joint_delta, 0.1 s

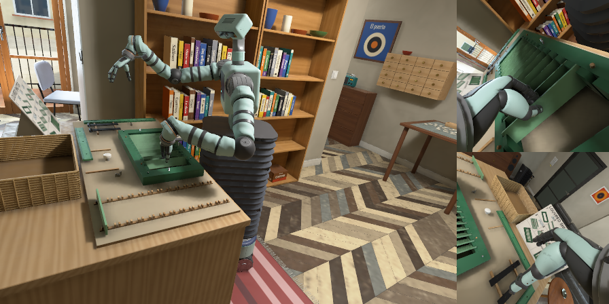R joints 77 17 -16 70 84 -113 32, 613 -25 301, 0 0 -100, 70 72 0, 81, tips 13 -10 103, 18 89 104, 3 90 105. L joints -2 54 4 117 106 -92 -18, 345 334 49, -4 6 -100, -44 90 8, 2, tips 13 -32 104, 21 -47 106, 7 -47 106. Torso joints 255. Base. Camera 261 1429 600, -15 -90 -40, -99 11 13

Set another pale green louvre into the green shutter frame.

Rt500500500i500500500m500500500 L499496499498499501496499t500500501i500499500m499499500 B500500500
